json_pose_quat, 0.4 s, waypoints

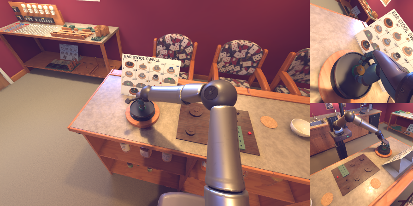R 606 391 91, 5 -1 -100, 81 58 3, 41, tips 15 19 125, 24 75 125, 6 75 125, -10 41 62, -22 40 57. Base. Camera 21 173 773, 67 15 -73, 22 -98 0
{"arm": {"position": [0.606, 0.391, 0.091], "rotation": [0.025, 0.458, 0.889, 0.004], "gripper": 0.041, "thumb": [0.015, 0.019, 0.125], "index": [0.024, 0.075, 0.125], "middle": [0.006, 0.075, 0.125], "ring": [-0.010, 0.041, 0.062], "little": [-0.022, 0.040, 0.057]}, "base": [0.000, 0.000, 0.000]}

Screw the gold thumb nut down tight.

{"arm": {"position": [0.598, 0.400, 0.092], "rotation": [0.009, 0.458, 0.889, 0.002], "gripper": 0.040, "middle": [0.006, 0.074, 0.125], "ring": [-0.010, 0.041, 0.065], "little": [-0.021, 0.040, 0.059]}}
